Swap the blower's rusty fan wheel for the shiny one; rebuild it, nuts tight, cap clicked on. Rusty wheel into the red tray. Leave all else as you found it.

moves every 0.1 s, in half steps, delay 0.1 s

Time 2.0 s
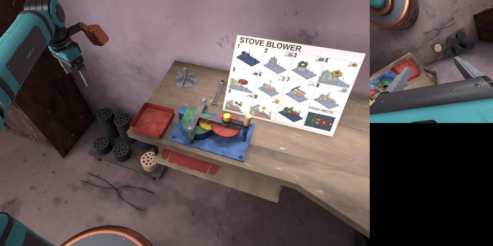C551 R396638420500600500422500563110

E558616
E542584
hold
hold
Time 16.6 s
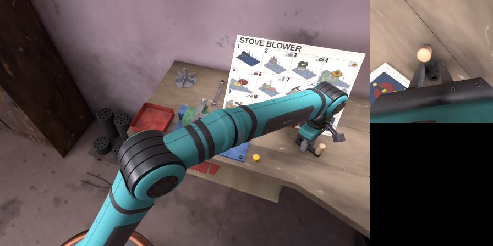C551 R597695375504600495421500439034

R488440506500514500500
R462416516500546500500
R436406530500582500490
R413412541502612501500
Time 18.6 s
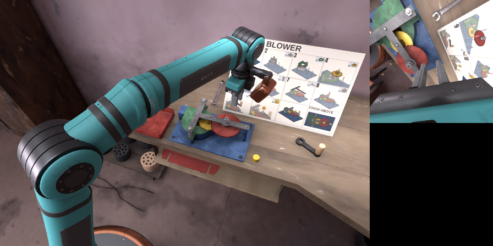C551 R531662407499600502573500569024

R395498550497638500500
R396508547497638501500
R399520545498634499500
R412536539498614500500
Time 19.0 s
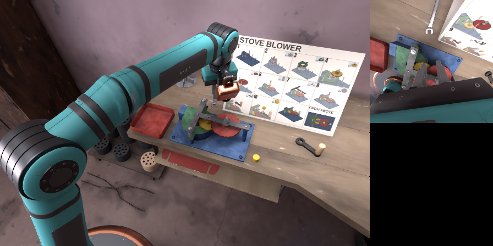C551 R518663414500600501599500512024

R429552532500590502500
R456554520500558502500
R476546510
R490528501
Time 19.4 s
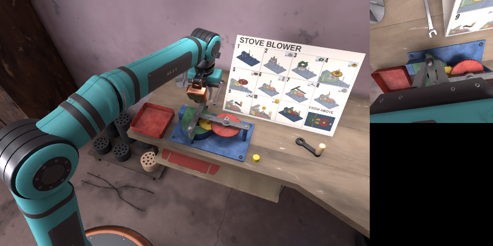C551 R507671419500600500593500464024

R496514500500504500476
hold
hold
hold
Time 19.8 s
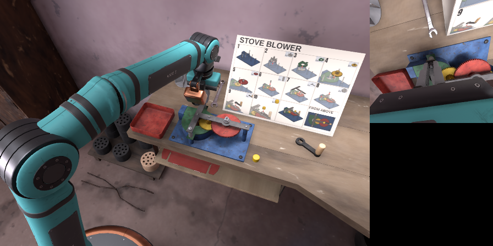C551 R507673419500600500593500462012

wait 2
R497500499500454500500
R497500499500410500500
R497500499500370500500
R498500498500354500500
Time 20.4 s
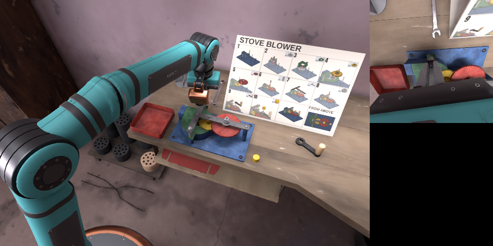C551 R507673419500600500600500495012

R498500500500348500500
R498500500500346500500
R498500499500346500500
R498500499500346500500
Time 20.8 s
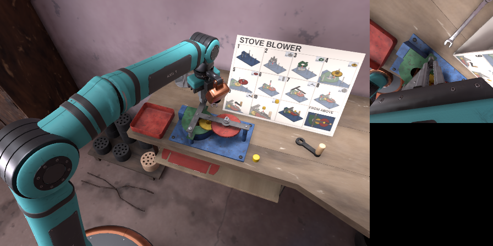C551 R507673419500600500580500560012

R497500500500346500500
R497500500500344500500
R497500499500344500500
R498500498500344500500
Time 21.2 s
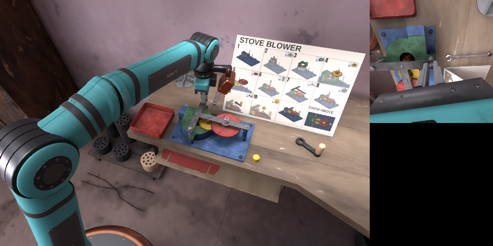C551 R507673419500600500501500600012

R498500498500346500500
R498500500500346500500
R496500498500346500500
R497500498500346500500
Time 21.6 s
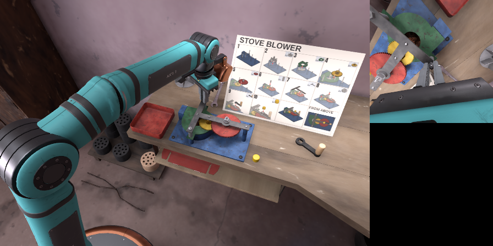C551 R507673419500600500428500569012

R497500500500344500500
R497500499500344500500
R497500499500344500500
R498500498500346500500
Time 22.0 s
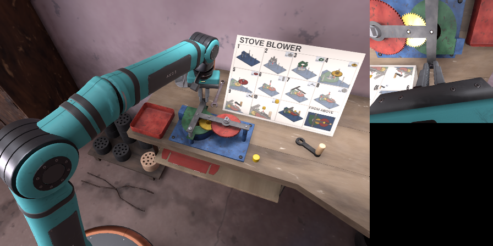C551 R507673419500600500400500495012

R498500498500346500500
R499500498500346500500
R498500499500346500500
R498500499500344500500
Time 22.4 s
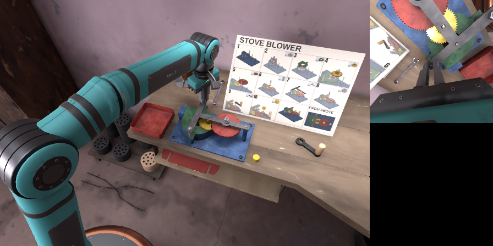C551 R507673419500600501435500424012

R499500498500344500500
R497500499500344500500
R497500499500346500500
R498500498500344500500
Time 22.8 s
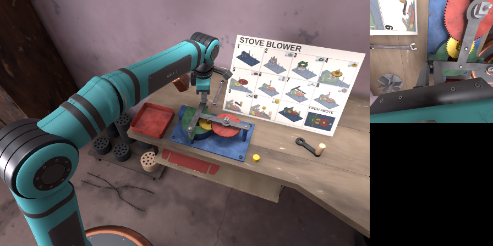C551 R507673419500600500510500401012

R498500500500368500500
R498500499500412500500
R498500499500454500510
R498500499500482500508
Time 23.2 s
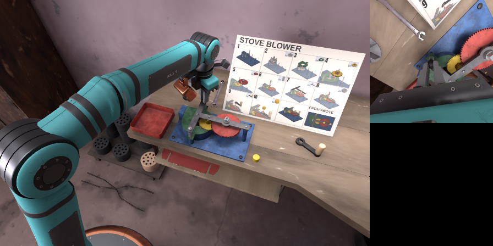C551 R507673419500600500562500421022

hold
hold
R498496499500524500500
R498496499500566500500
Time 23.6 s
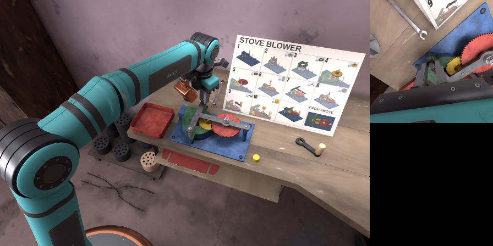C551 R506673419500600500563500422020

R498496499500610500500
R499498497500636500500
R499498497500648500500
R501498498500652500500
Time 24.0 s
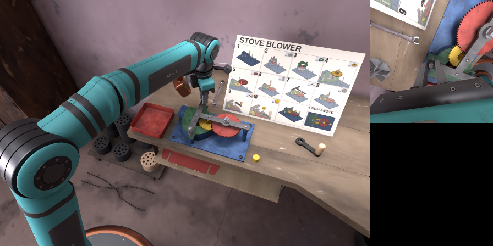C551 R506673419500600500505500400020

R500498498500652500500
R500498498500652500500
R499498498500652500500
R499496498500654500500
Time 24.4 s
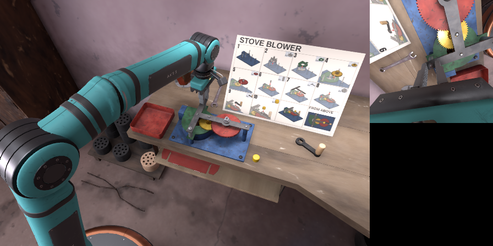C551 R507673419500600500432500427020

R499496499500654500500
R498496499500654500500
R498498499500652500500
R498498500500652498500
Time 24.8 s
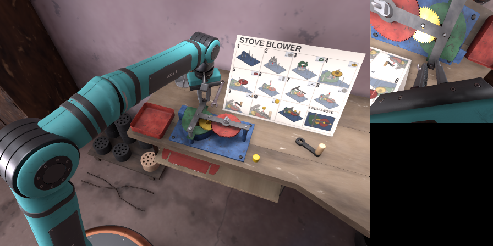C551 R507673419499600500400499500020

R498498498500652498500
R498498498500654498500
R499498498500654500500
R499498498500654500500
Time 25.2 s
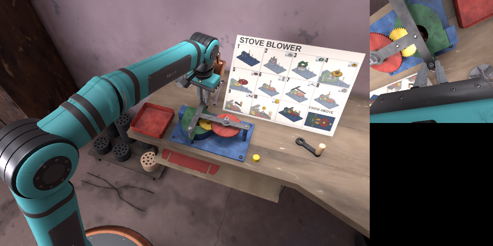C551 R506673419500600500431500572020

R499498499500652500500
R498496499500652500500
R498496499500652500500
R500496500500654500500
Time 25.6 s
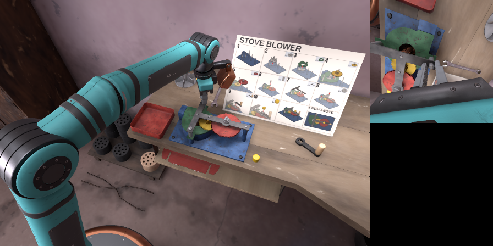C551 R506673419500600500505500600020

R500498498500654500500
R500498498500654500500
R499498498500650500500
R499498498498640501500
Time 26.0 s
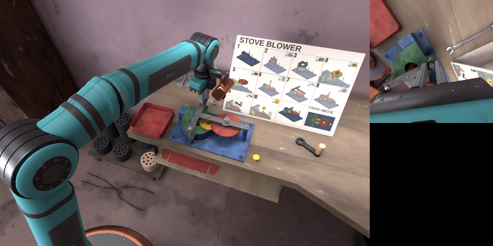C551 R507673419500600501576500565020

R498498499499618502500
R498498499500578500500
R498498499500542500500
hold
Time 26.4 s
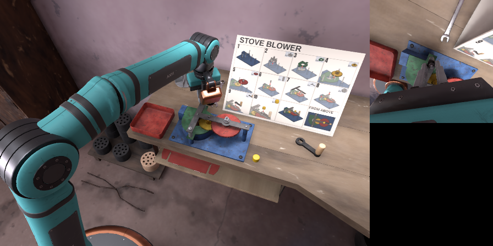C551 R506673419500600500598500519020

hold
hold
R500496498
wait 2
R500496498
hold
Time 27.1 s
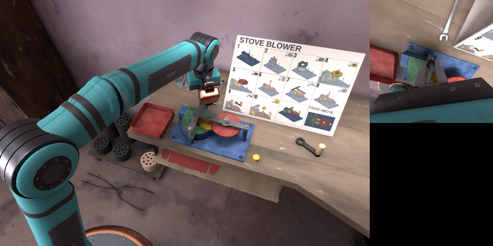C551 R507673419500600500599500517020

R501496496
hold
R500498498
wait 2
R498498498500500500480
hold
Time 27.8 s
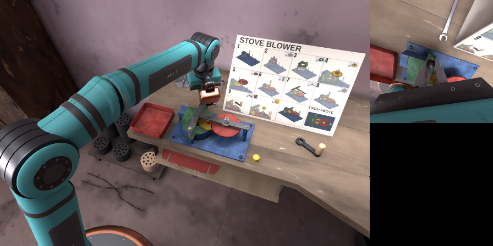C551 R507673419500600500599500517018

hold
hold
R500496498500484500500
R500496498500442500500
R500496498500398500500
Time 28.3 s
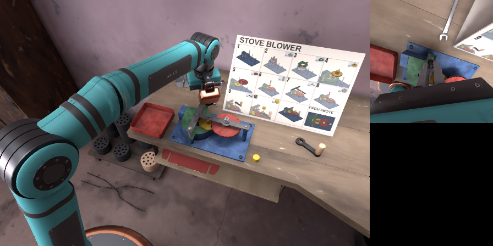C551 R507673419500600500598500520012

R500496498500368500500
R500496500501354498500
R498496499501350498500
R499496499501348499500
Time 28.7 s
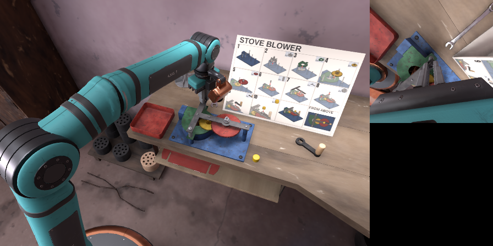C551 R507673419500600500564500576012

R499496498502346499500
R499496498502346499500
R500496498502346500500
R498496498500348500500
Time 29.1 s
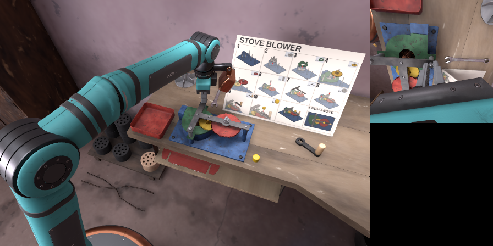C551 R507673419500600500489500599012

R498496498500348500500
R499496497500348500500
R500496497500346500500
R499496496500346500500
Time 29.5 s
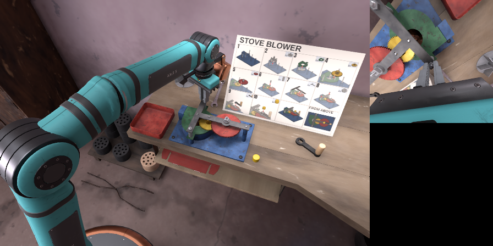C551 R507673419500600500420500560012

R500496496500346500500
R501496496500348500500
R499496496500348500500
R500496496500348500500
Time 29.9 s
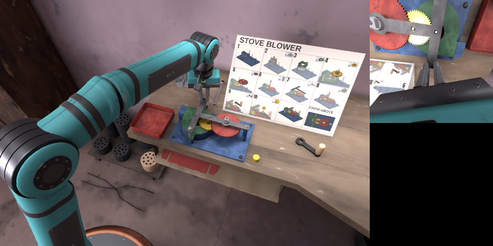C551 R507673419500600500401500483012

R501496496500346500500
R500496496500346500500
R501496496500346500500
R502496496500348500500
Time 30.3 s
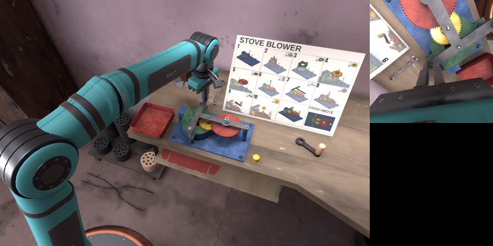C551 R507673419500600501444500417012

R501496497500348500500
R501496498499350498500
R502496498500358498500
R502496498500374498500
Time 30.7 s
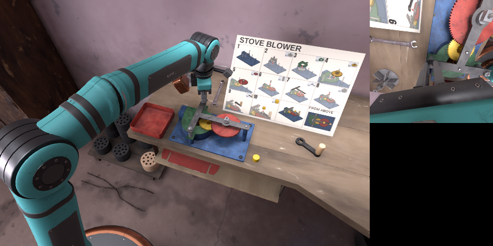C551 R506672419499600501512501401012

R503496499499412497500
R501496498499450497510
R501496498498480499508
hold
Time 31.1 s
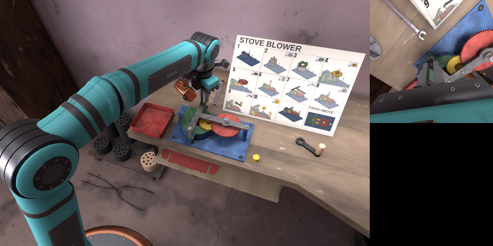C551 R507672419500600500562501422021

hold
R500498497500510500500
R500498497500550500500
R500498497500594500500
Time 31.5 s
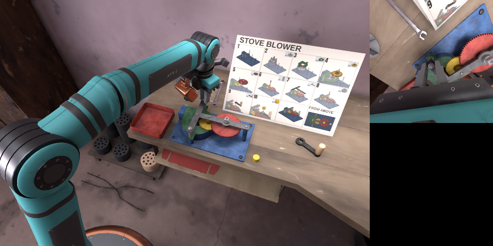C551 R507672419500600500562500422020

R498498499500628500500
R498498499500644500500
R498498499500650500500
R498498498500652500500
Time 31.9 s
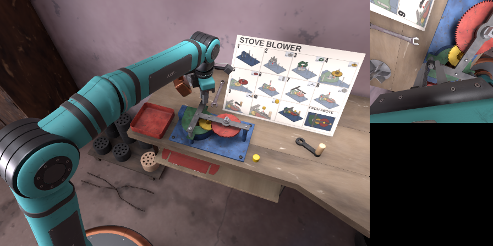C551 R507672419500600500504500400020

R500498498500654500500
R499498498500654500500
R499496498500654500500
R499496498502652499500
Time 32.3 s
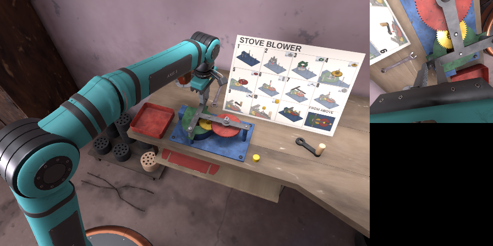C551 R507672419499600500430499429020

R498496499501652498500
R498498499501652498500
R498498499500654500500
R500498498500654500500
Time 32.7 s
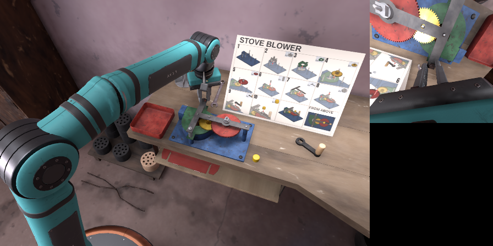C551 R507672419500600500400500502020

R500498498500654500500
R499498498500652500500
R499498498500652500500
R499498499500652500500
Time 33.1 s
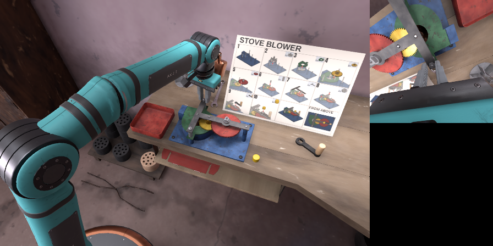C551 R507672419500600500426500567020

R498498499500654500500
R498496499500654500500
R498496500498654500500
R498496498498652500500
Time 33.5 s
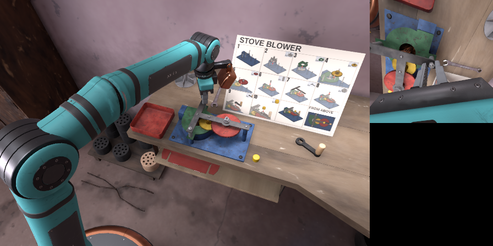C551 R507672419500600501507499600020

R500498498498652500500
R499498498500652500500
R499498498500644500500
R499498499500632500500
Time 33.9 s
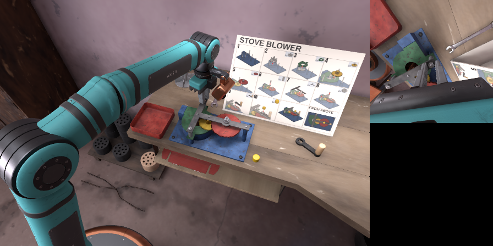C551 R507672419500600500577500564020

R498498499500596500500
hold
hold
hold
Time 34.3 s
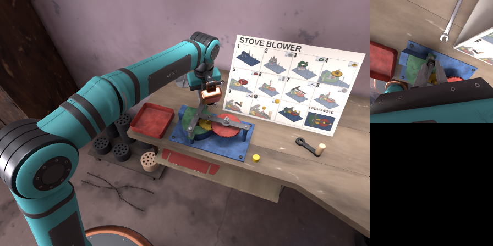C551 R507672419500600500598500519020

hold
hold
R500498498500500500480
hold
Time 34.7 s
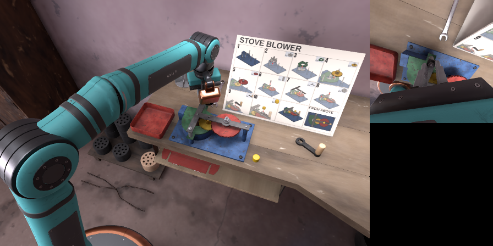C551 R507672419500600500599500517019

hold
hold
R500498500500496500500
R500498500500460500500
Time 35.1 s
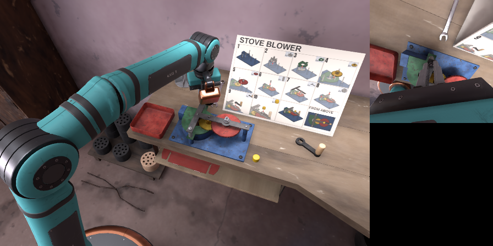C551 R507672419500600500598500517012

R500496500500414500500
R500496500500376500500
R500496500500356500500
R500496500500350500500
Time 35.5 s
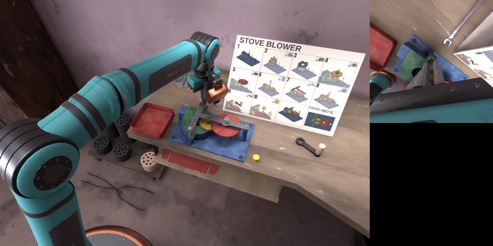C551 R507672419500600500577501564012

R498496499503348500500
R499496498503346500500
R499496498502346499500
R499496498502346499500
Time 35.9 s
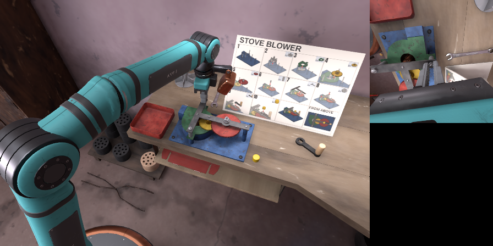C551 R507672419500600500507500600012

R498496498502348500500
R498496498500348500500
R499496497500348500500
R499496497500346500500
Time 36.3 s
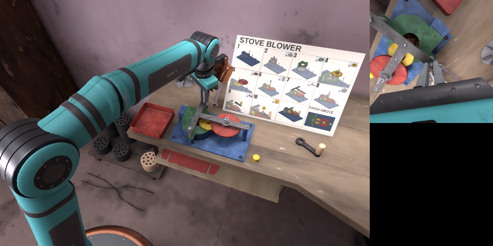C551 R507672419500600500440500580012

R498496496501346501500
R499496496500346500500
R500496496500348500500
R499496496500348500500
